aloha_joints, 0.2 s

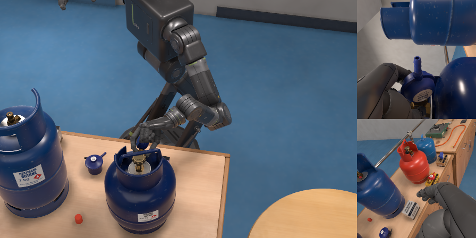R joints 115 32 -50 122 86 -104 141, 329 -24 504, 27 75 -60, 87 -46 -18, 96, tips 15 -12 123, 21 106 124, 4 106 125, -13 107 122, -28 104 102. L joints 2 48 45 115 63 -61 -57, 435 552 296, 71 49 -50, -69 60 -40, 24, tips 13 -29 123, 23 -68 125, 6 -67 125, -9 -40 61, -21 -39 55. Torso joints 385. Camera 948 1391 1621, -40 -51 -76, -80 59 3
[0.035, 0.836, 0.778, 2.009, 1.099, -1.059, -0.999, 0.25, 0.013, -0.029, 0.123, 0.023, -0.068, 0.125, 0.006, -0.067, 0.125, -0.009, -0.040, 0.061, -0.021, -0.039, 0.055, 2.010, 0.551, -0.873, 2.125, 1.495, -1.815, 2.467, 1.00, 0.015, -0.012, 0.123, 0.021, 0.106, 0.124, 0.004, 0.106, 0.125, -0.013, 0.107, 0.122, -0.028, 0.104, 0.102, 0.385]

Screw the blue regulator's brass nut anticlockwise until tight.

[0.055, 0.652, 0.840, 2.001, 1.192, -0.908, -1.047, 0.09, 0.018, -0.058, 0.111, 0.021, -0.051, 0.120, 0.005, -0.052, 0.118, -0.010, -0.040, 0.058, -0.021, -0.039, 0.053, 2.009, 0.551, -0.873, 2.126, 1.495, -1.815, 2.467, 1.00, 0.015, -0.012, 0.123, 0.021, 0.106, 0.124, 0.004, 0.106, 0.125, -0.013, 0.107, 0.122, -0.028, 0.104, 0.102, 0.385]
